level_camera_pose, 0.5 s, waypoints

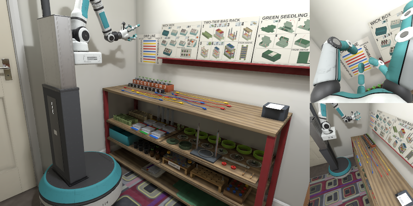R -182 -130 1863, 78 -21 60, 27 96 -2, 39, tips 0 -28 133, 113 -37 129, 17 22 133, -17 22 133, -113 -37 129. Base. Camera 1173, 1 27 96, 100 -2 0
R455467716578479560527596498039t500500500i500500500m500500500r500500500l500500500 B500500500

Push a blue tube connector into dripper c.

R454497716578479560527596498040i501500500l499500500
